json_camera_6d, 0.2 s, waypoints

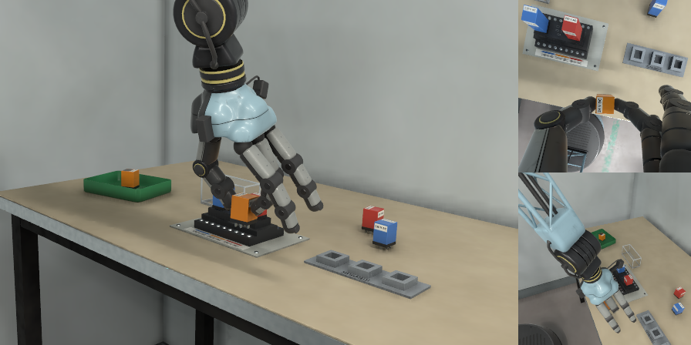R -23 39 895, 13 89 44, 84 13 -52, 23, tips 0 -24 175, 30 100 175, 0 22 177, -30 94 176. Camera 347, 4 -98 -21
{"arm": {"position": [-0.023, 0.039, 0.895], "rotation": [0.519, -0.442, 0.732, 0.844, 0.130, -0.520], "gripper": 0.023, "thumb": [0.000, -0.024, 0.175], "index": [0.030, 0.100, 0.175], "middle": [0.000, 0.022, 0.177], "ring": [-0.030, 0.094, 0.176]}}

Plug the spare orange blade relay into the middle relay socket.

{"arm": {"position": [-0.026, 0.027, 0.918], "rotation": [0.677, -0.388, 0.625, 0.719, 0.165, -0.676], "gripper": 0.008, "thumb": [0.000, 0.003, 0.162], "index": [0.030, 0.099, 0.175], "middle": [0.000, -0.020, 0.155], "ring": [-0.030, 0.094, 0.176]}}
